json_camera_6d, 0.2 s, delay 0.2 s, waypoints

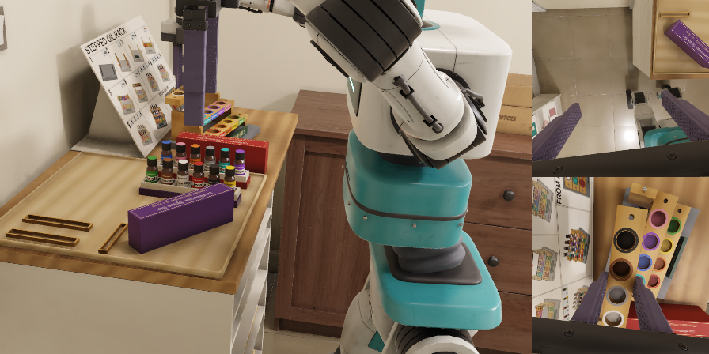R -197 -226 1662, -5 91 40, 97 15 -20, 40. L -85 -104 863, -6 91 41, 4 -41 91, 128. Base. Camera 631, 6 -91 -41
{"right": {"position": [-0.197, -0.226, 1.662], "rotation": [0.245, -0.380, 0.892, 0.968, 0.147, -0.203], "gripper": 0.040}, "left": {"position": [-0.085, -0.104, 0.863], "rotation": [-0.997, -0.070, 0.011, 0.039, -0.408, 0.912], "gripper": 0.128}, "base": [0.000, 0.000, 0.000]}

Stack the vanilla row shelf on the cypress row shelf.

{"right": {"position": [-0.178, -0.233, 1.706], "rotation": [0.355, -0.369, 0.859, 0.933, 0.189, -0.305], "gripper": 0.026}, "left": {"position": [-0.085, -0.103, 0.862], "rotation": [-0.997, -0.070, 0.011, 0.038, -0.407, 0.912], "gripper": 0.128}, "base": [0.000, 0.000, 0.000]}
